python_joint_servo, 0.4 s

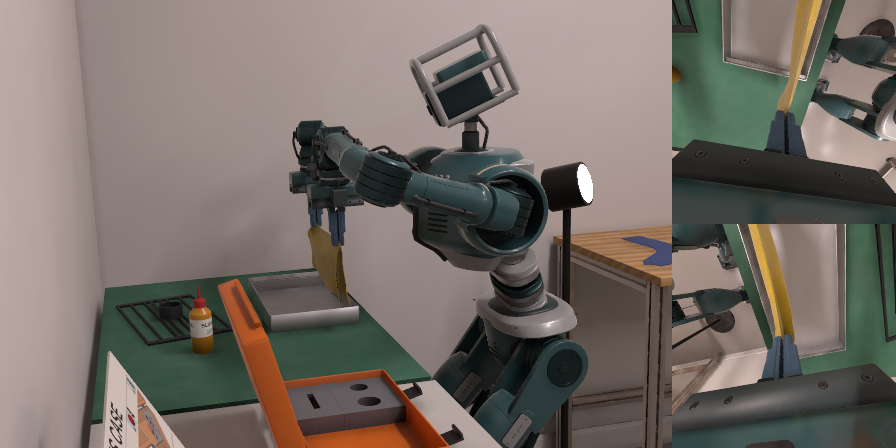R joints 104 53 -77 123 111 -105 -17, 345 -195 199, 0 1 -100, 100 1 0, 2. L joints 109 23 -83 110 111 -97 0, 346 37 199, -1 1 -100, -100 0 1, 2. Torso joints 313. Base. Camera 729 1754 569, -21 -96 -19, -97 22 -4
right.servo_j([1.819, 0.932, -1.351, 2.139, 1.937, -1.827, -0.304])
right.gripper.move(0.002)
left.servo_j([1.896, 0.401, -1.451, 1.926, 1.946, -1.701, -0.001])
left.gripper.move(0.002)
torso.move(0.313)
base.move(0.000, 0.000, 0.000)

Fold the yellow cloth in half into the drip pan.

right.servo_j([1.792, 1.225, -1.296, 2.221, 1.945, -1.901, -0.505])
right.gripper.move(0.001)
left.servo_j([1.906, 0.139, -1.445, 1.812, 1.936, -1.655, 0.142])
left.gripper.move(0.001)
